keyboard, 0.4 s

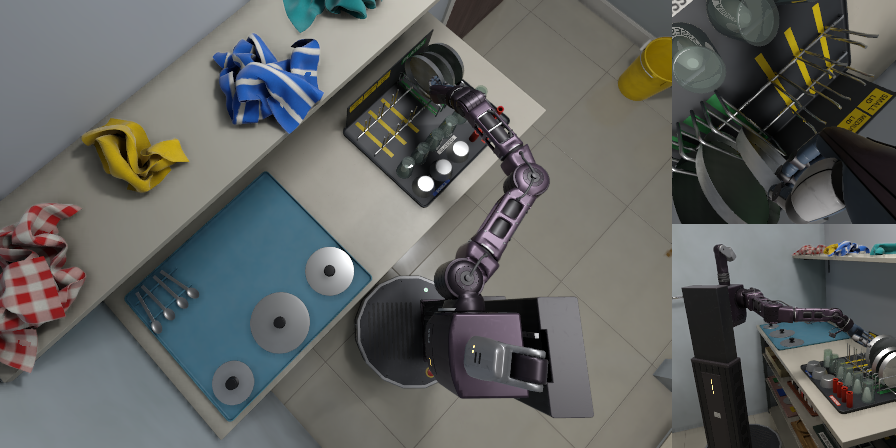R 342 1109 692, 24 39 89, -80 60 -5, 0, tips 15 38 102, 18 46 106, 3 45 105, -10 47 102, -23 51 91. Base. Camera 1290, 0 98 21, 100 0 0

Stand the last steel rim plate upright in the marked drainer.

> d4 f26 w5 k2 q2 thumb -1 0 1
